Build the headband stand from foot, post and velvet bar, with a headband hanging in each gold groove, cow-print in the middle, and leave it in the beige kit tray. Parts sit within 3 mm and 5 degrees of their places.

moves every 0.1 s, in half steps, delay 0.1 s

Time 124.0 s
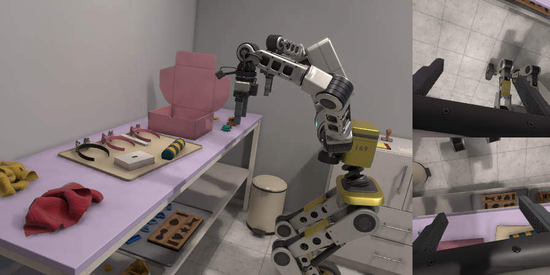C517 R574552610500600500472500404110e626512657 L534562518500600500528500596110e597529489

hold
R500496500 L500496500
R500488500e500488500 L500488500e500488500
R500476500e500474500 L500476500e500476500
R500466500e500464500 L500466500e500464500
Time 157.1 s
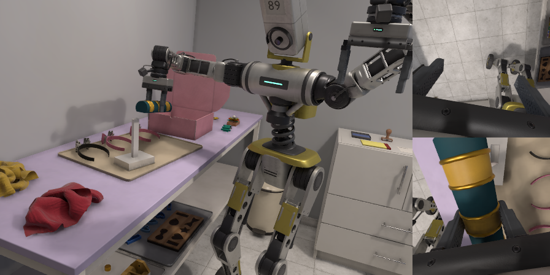C517 R453569563495599488411502546049e473531638 L588517427500600500427500568110e643484469

R439490451513528490500
R443514461514524492500
R455530469513520494500
R475536484508512497500e488500469
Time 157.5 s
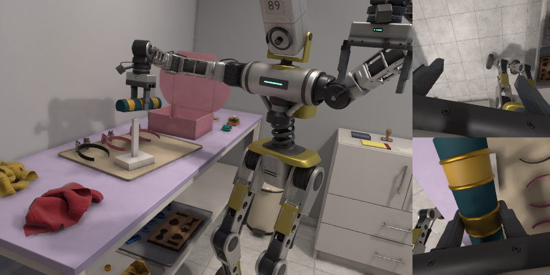C517 R442570554501600496420503560049e466530625 L588517426500600500427500568110e643484469

R491534495
R498520501
hold
hold
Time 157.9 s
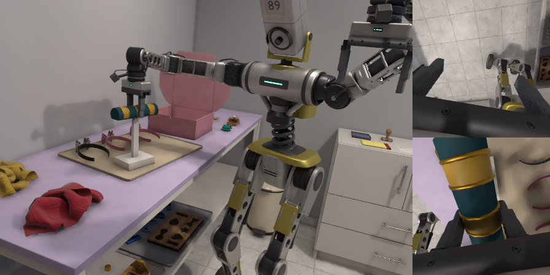C517 R440576553501600498422502563049e464531621 L588517427500600500427500568110e643484469

hold
R500502500501502502500
R500506500
R502510499
R502512499
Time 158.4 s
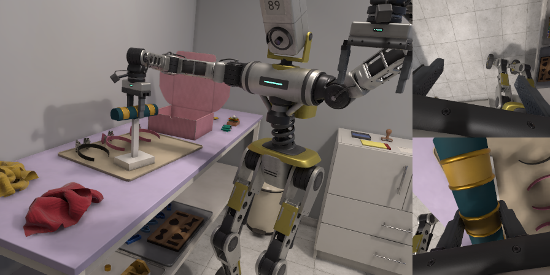C517 R440576553501600499423501564049e464531621 L588517426500600500427500568110e643484469

R500512500
R500512500
R500508500
R500508500
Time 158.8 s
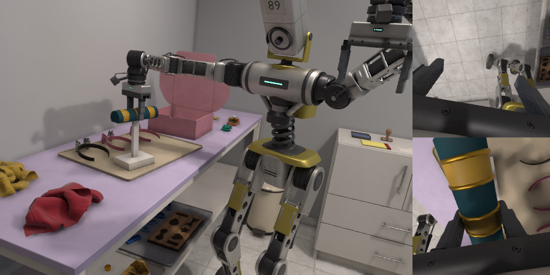C517 R440578553501600499423501564049e464531621 L588517427500600500427500568110e643484469

R500506500
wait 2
R500506500
R500510500
R500518500
R500526500
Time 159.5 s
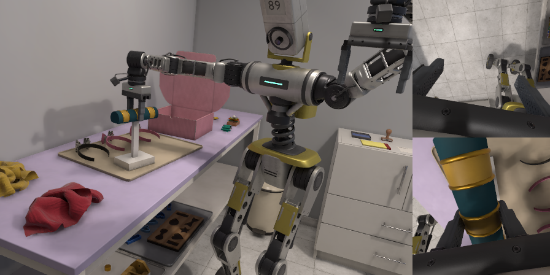C517 R440579553500600499423501564049e464532621 L588517427500600500427500568110e643484469

R500532500
R500534500
R498532501
R498528501
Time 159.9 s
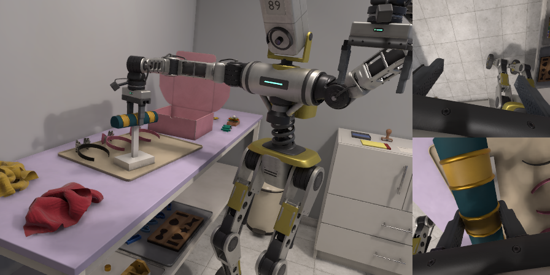C517 R441584553501600499423501564049e464533621 L588517427500600500427500568110e643484469

R498530501
R500528500
R500516500502500499500
R502504499503500500500
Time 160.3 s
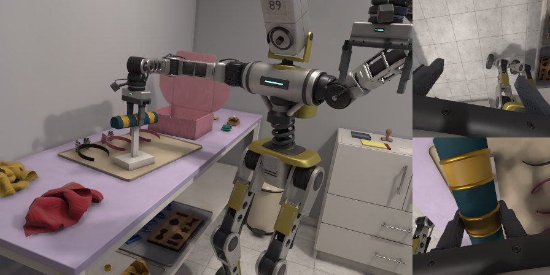C517 R440584553500600499423501564049e464533621 L589517427499600500427500568110e643484469

R502502499
R502500499
hold
hold
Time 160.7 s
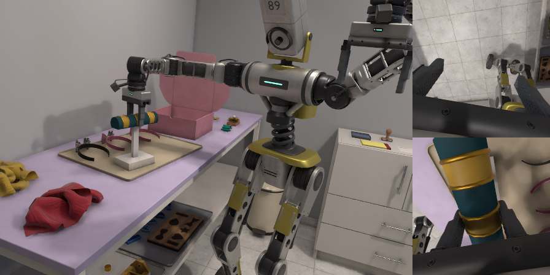C517 R441584553500600500423500564049e464533621 L588517427500600500427500568110e643484469

R504500499
R506502498
hold
hold
hold
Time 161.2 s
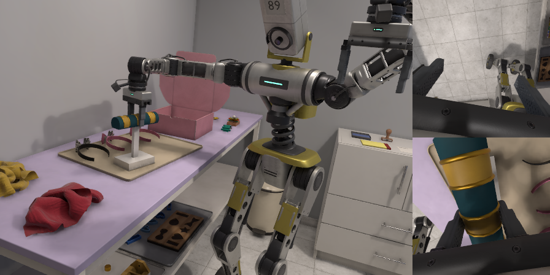C517 R441584553500600500423500564049e464533621 L588517426500600500427500568110e643484469

R500500500500500500500
hold
hold
hold
R500500500500500500523
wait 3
R500494500
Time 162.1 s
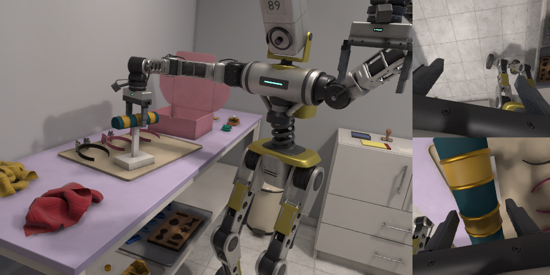C517 R441584553500600500423500564072e464533621 L588517426500600500427500568110e643484469

R498480501
R498456501499500498500
R498428501498502497500
R501410504495510491500
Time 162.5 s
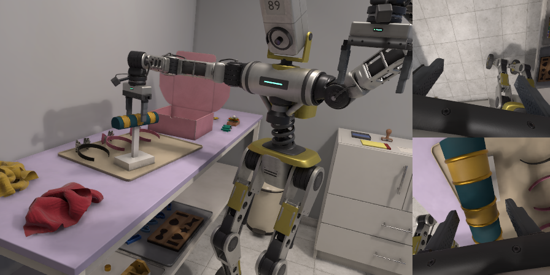C517 R441577553500600500423501564072e464532621 L588517426500600500427500568110e643484469

R506406508490528480500
R510418513486542473500
R510446523488550471500
R506480531491552472460
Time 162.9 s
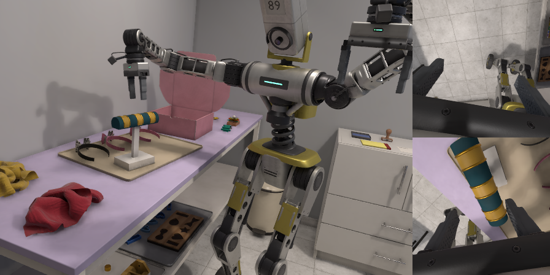C517 R443557556516598488446519582072e465528622 L588517426500600500427500568110e643484469

R498516540495552474460
R491542550499554476470
R489554554500554477500
R489556557500554477500
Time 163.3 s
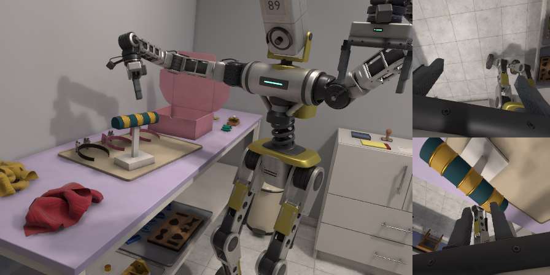C517 R442562565527594478482527595028e469530630 L588517426500600500427500568110e643484469

R487560558500556477500
R485566558501556479500
R486570560501556482500
R484574561501556482500
